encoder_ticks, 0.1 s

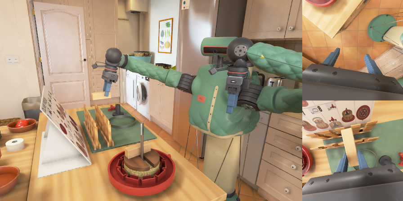R joints 116 54 -97 113 -85 91 66, 731 -255 222, 25 -4 -97, -13 -99 1, 27. L joints 126 73 -94 131 118 -105 -8, 493 341 261, 0 0 -100, -94 -34 0, 76. Torso joints 545. Base. Camera 1150 674 476, -60 -75 -28, -79 62 2
3363,2658,940,3336,1081,3079,2803,27,3479,2873,977,3543,3392,854,1958,76,545,0,0,2048

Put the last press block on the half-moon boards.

3363,2590,955,3317,1094,3078,2844,0,3479,2874,977,3544,3392,855,1958,76,545,0,0,2048
